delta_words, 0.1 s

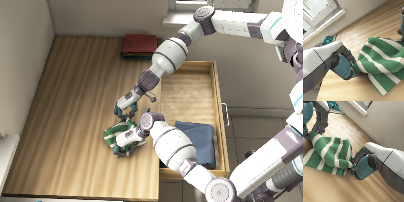R -113 1469 1230, -2 100 0, -97 -2 -25, 8, tips 22 45 151, 30 72 153, 6 75 153. L -105 1469 1017, -1 100 0, 98 1 22, 25, tips 21 -35 153, 30 -80 155, 6 -80 154. Base. Camera 1618, 1 74 67, 100 -1 0

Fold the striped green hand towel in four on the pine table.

R left 1 near 1 tipaway 0 open 3t500497501i500501500m500500501 L right 0 tipaway 0 close 1t500500500i500501500m500501500 B500500500
